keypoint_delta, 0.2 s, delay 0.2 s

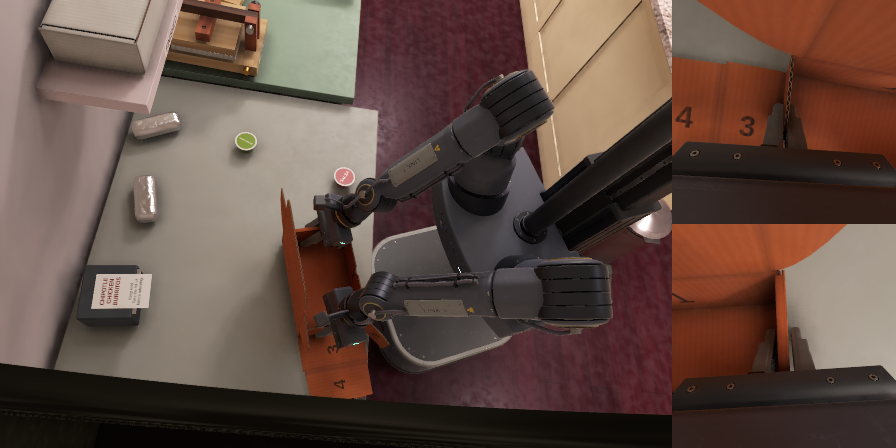R 85 1005 417, -57 81 -12, -22 -1 98, 16. L 125 1009 205, -38 92 -11, -28 0 96, 2. Base. Camera 1027, 14 90 41, 99 -15 0

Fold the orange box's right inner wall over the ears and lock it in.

R496502500501502501500501501 L496502500503500496500500505 B500500500
